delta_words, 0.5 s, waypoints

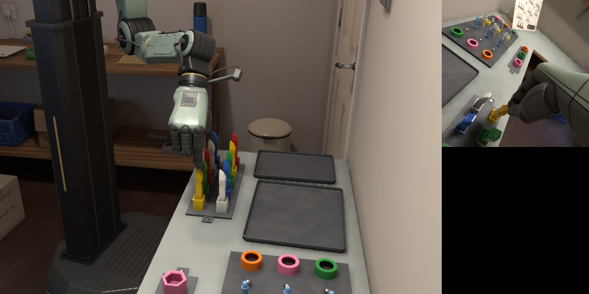R -53 485 968, 0 100 1, -16 1 -99, 0, tips 19 50 148, 25 62 151, 8 54 76, -13 52 68. Base. Camera 617, 0 42 91, 100 -1 0

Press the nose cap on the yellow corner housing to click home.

R left 1 down 11 near 1 tipnear 1 open 1t501510496i499489496m500499500r500500500
